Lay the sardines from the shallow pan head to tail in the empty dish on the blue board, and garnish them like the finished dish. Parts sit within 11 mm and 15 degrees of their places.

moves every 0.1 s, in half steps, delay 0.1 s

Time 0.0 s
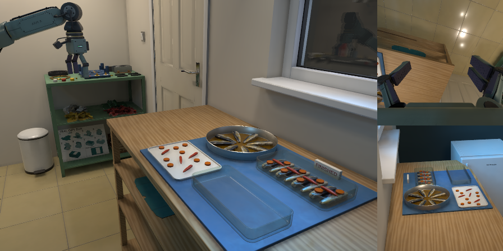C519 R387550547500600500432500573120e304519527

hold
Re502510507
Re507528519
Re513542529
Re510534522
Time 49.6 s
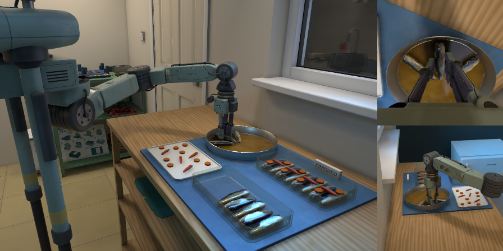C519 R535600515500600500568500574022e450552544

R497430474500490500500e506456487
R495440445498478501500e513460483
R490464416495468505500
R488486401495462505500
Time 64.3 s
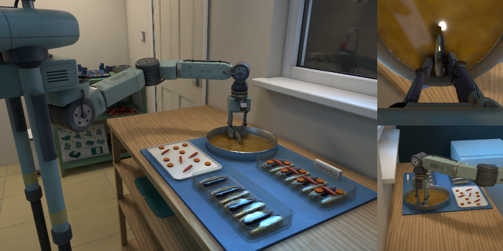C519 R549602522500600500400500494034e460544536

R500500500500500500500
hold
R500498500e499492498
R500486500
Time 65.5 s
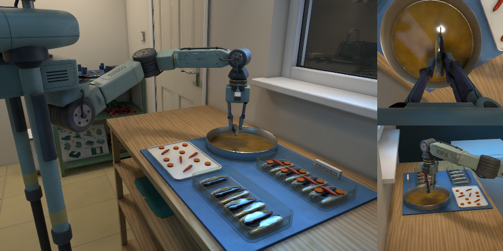C519 R544587501501600501402501521022e459535534

R471502388498540501500e519498485
R471500388498540499500e522496479
R470500386500542500500e528498473
R471500388499540502500e534500468
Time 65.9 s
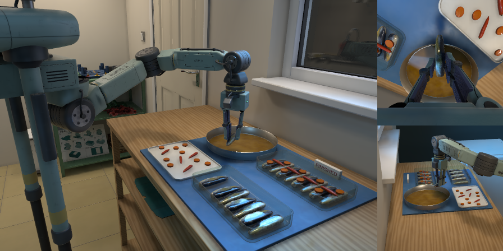C519 R537588478501600500412500548022e463533530

R471500388499540502500e537500465
R471500388500540500500e538500461
R470500386498540499500e542500454
R470500386498540501500e544502448
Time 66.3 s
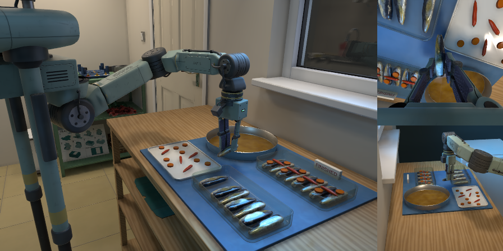C519 R531588455501600501430500571022e470533523

R471502388498540501500e543502443
R473504397500534500500e539500444
R480508417500522500500
R486514446500512500500
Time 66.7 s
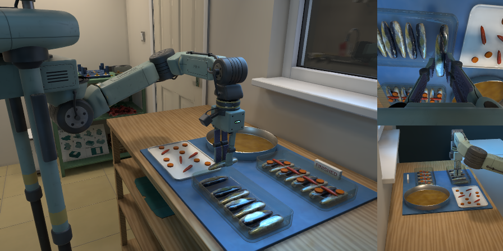C519 R526588433500600501450500587022e479533511

R493518473
R498512491
R499504498498500499500
hold
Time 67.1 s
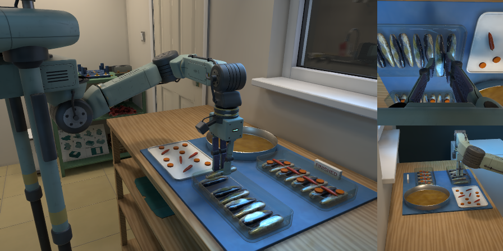C519 R524591427500600501453500588022e482534507

hold
R501506502
R501514502
R502526501
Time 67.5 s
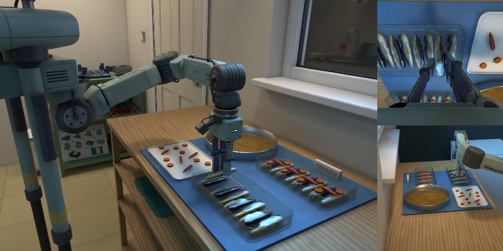C519 R524592427500600500453500588022e482535507

R500534500
R500534500
R500526500
R500518500
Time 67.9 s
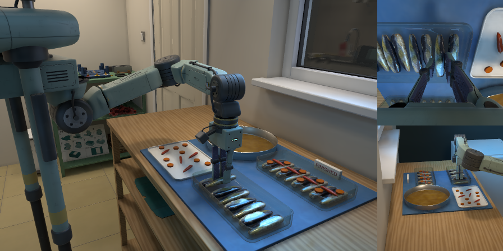C519 R524598427500600500453500588022e483538508

R498512499500500500504e500500500
R500506500e498494499
R500500500e498494499
R500488500
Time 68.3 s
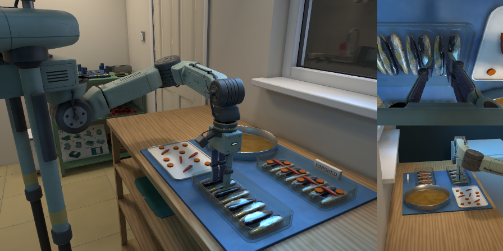C519 R524600427500600500453500588027e483538508

R497474503
R486456519500494500500
R471450537500488500497
R452462561500482500500
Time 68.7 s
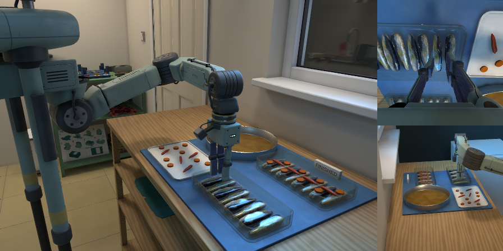C519 R522594430500600500451500587027e482536509

R437482576499478502497e447510577
R430496586499474502500e438522587
R429500588499472502500e429516584
R430500586501472502500e418502577
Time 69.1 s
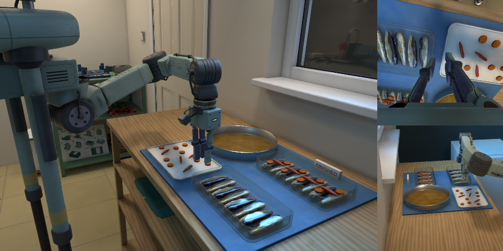C519 R510590445501600499437501578022e471536524

R427500590501472502497e409500572
R429502590502474501500e402502568
R430502588499474502500e395506564
R430502586499474502500
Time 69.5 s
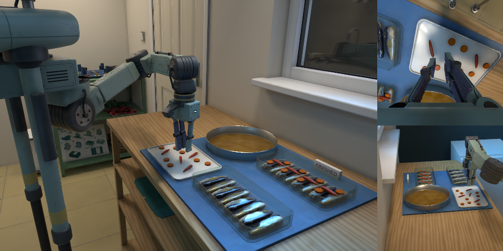C519 R494590465501600500422501563019e446537543

R431504584501472502500
R440510574501476502500
R452516561499482502500
R468520541499490502500
